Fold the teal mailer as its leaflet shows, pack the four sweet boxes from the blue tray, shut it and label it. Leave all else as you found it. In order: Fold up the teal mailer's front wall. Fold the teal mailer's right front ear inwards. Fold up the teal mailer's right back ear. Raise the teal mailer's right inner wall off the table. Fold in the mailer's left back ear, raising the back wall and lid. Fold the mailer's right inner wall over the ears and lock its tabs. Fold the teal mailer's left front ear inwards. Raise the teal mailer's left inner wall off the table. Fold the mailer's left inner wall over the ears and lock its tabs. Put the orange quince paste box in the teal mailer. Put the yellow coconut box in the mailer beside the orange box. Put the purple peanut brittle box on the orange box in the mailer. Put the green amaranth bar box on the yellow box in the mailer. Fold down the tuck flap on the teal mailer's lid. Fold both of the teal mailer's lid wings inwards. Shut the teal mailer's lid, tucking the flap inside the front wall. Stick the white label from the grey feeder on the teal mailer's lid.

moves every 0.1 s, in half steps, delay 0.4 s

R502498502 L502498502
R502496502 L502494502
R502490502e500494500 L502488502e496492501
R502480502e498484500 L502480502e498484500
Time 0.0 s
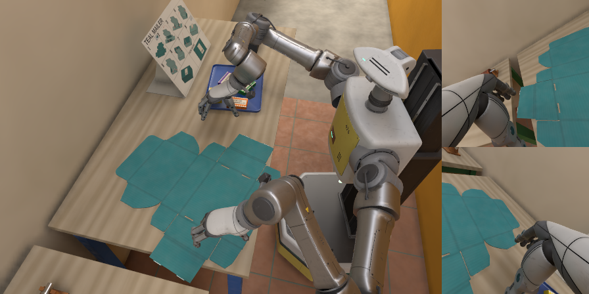C551 R495705452500600500400500501104t509490633i525612635m507613635r489613631e531670537 L498694334500600500600500499103t509510633i525388635m507387635r489387631e575697285

R502470502e498474500 L502470502e496474501
R502464502e498466500 L503462504e496466501
R500458502e500460500 L502456502e496460501
R500450502e500458500 L502448502e495456503
R503448504e500458498 L502448502e493456504
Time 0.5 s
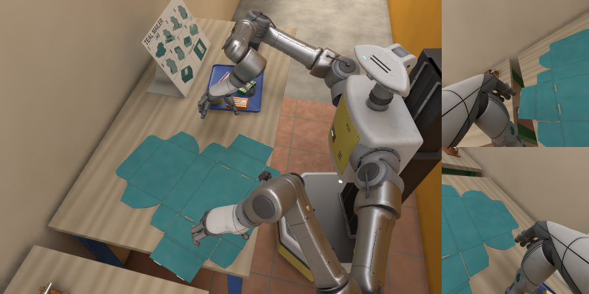C551 R495702452500600500400500501104t509490633i525612635m507613635r489613631e531667537 L498691334500600500600500499103t509510633i525388635m507387635r489387631e575695285

R503450504e500458498 L502450502e495456503
R502458502e500462500 L502458502e496462501
R502464502e498466498 L502464502e496466501
R502458502e498462498 L503458504e496462501
R502454502e498458498 L503452504e496458501
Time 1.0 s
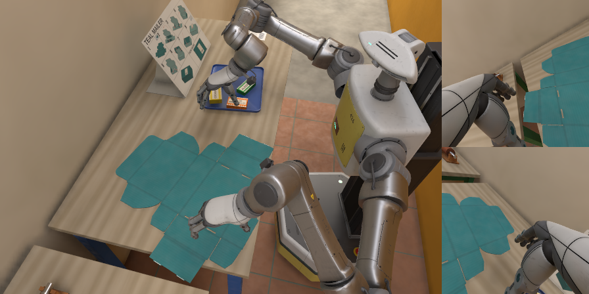C551 R495688452500600500400500501104t509490633i525612635m507613635r489613631e531654537 L498677334500600500600500499103t509510633i525388635m507387635r489387631e575681285

R502454502e500458500 L502454502e496458501
R502458502e500462500 L502458502e496462501
R502464502e498468500 L502464502e496466501
R502462502e498466500 L502460502e496464501
R502460502e498464500 L503458504e496462501
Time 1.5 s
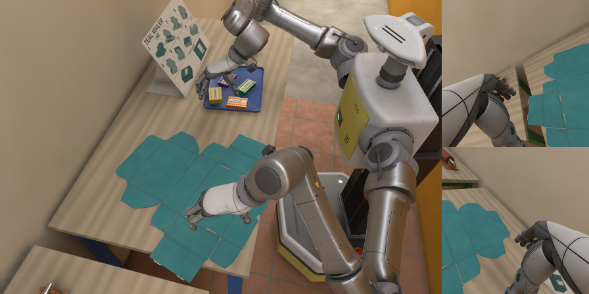C551 R495678452500600500400500501104t509490633i525612635m507613635r489613631e531645537 L498667334500600500600500499103t509510633i525388635m507387635r489387631e575672285

R503458504e500462500 L503456504e496460501
R503458504e500464500 L502458502e496462501
R502460502e498466498 L502460502e496466501
R502460502e498462498 L502460502e496464501
R502456502e500458500 L502456502e496460501
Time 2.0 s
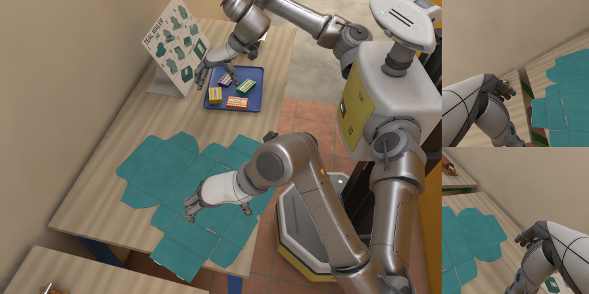C551 R495667452500600500400500501104t509490633i525612635m507613635r489613631e531634537 L498656334500600500600500499103t509510633i525388635m507387635r489387631e575661285

R502460502e500464500 L503458504e496462501
R502464502e498470498 L503464504e496468501
R502464502e498468500 L502464502e496468501
R502462502e498466500 L502462502e496466501
R503460504e498464500 L502458502e496464501
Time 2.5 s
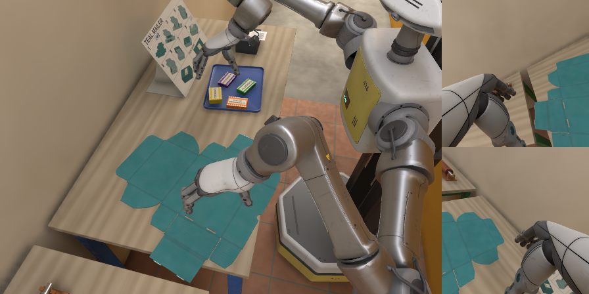C551 R495656452500600500400500501104t509490633i525612635m507613635r489613631e531623537 L498645334500600500600500499103t509510633i525388635m507387635r489387631e575650285

R503458504e500460500 L505456503e496460501
R503458504e500462500 L505458503e496462501
R502464502e498468498 L502464502e496468501
R502474502e496472501 L500472502e500472500
R502486502e498482500 L502484502
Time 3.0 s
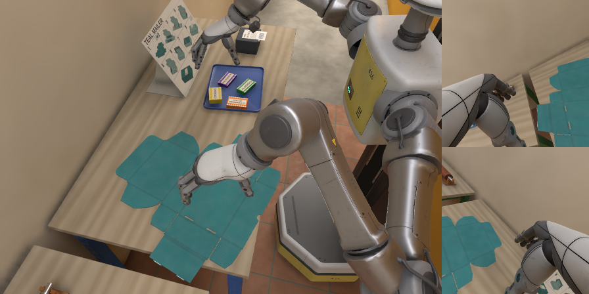C551 R495645452500600500400500501104t509490633i525612635m507613635r489613631e531610537 L498634334500600500600500499103t509510633i525388635m507387635r489387631e575637285

hold
R503496504
hold
hold
hold
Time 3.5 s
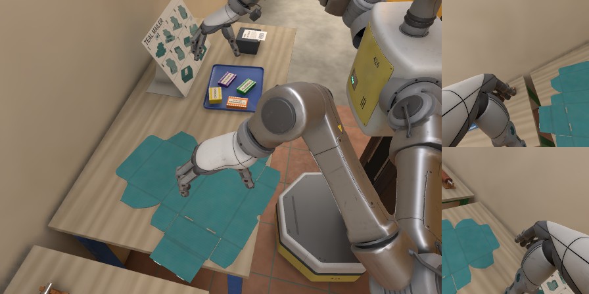C551 R495640452500600500400500501104t509490633i525612635m507613635r489613631e531604537 L498629334500600500600500499103t509510633i525388635m507387635r489387631e576631285

R502498502 B500502499
B499507496
B497515491
B496523486
B496530481
L503498495 B495537477
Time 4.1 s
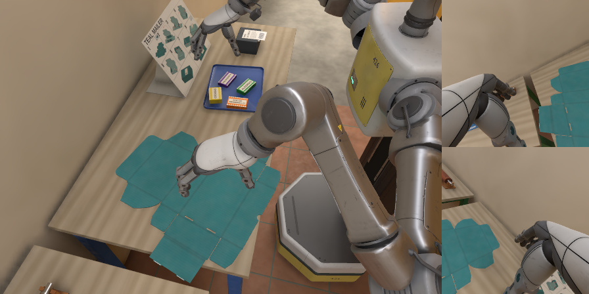C551 R495639452500600500400500501104t509490633i525612635m507613635r489613631e531604537 L498628334500600500600500499103t509510633i525388635m507387635r489387631e575631285

B493544473
B493549470
B493554467
B492558465
B491562462
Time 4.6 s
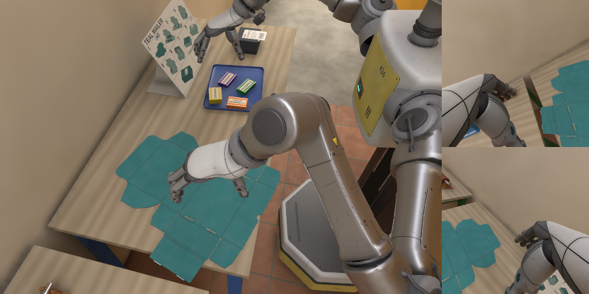C551 R498639447500600500400500507104t509490633i525612635m507613635r489613631e539604529 L494628328500600500600500493103t509510633i525388635m507387635r489387631e568631275

B492564461
B492566459
B491566459
B491566459
B491565460
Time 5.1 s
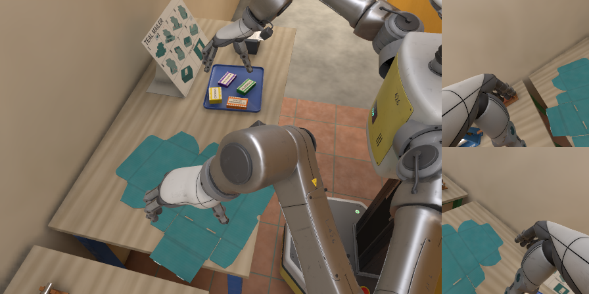C551 R504639434500600500402500520104t509490633i525612635m507613635r489613631e555604510 L484628317500600500598500480103t509510633i525388635m507387635r489387631e551631254

B492564462
B492560464
B492556466
B493550469
B494545472
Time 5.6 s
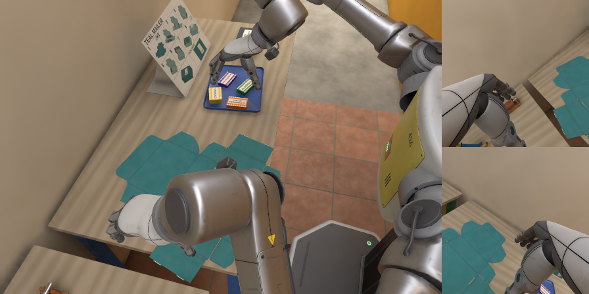C551 R508639417500600500406500535104t509490633i525612635m507613635r489613631e571604485 L471628305500600500594500465103t509510633i525388635m507387635r489387631e527631233

B494539475
B495533480
B496526484
B497518489
B499510494
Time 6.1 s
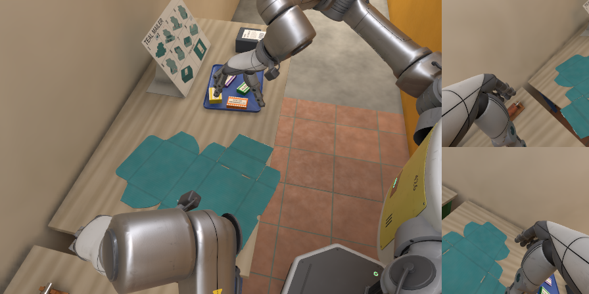C551 R510639403500600500411500547104t509490633i525612635m507613635r489613631e581604463 L459628296500600500589500454103t509510633i525388635m507387635r489387631e506631218

hold
hold
hold
hold
hold
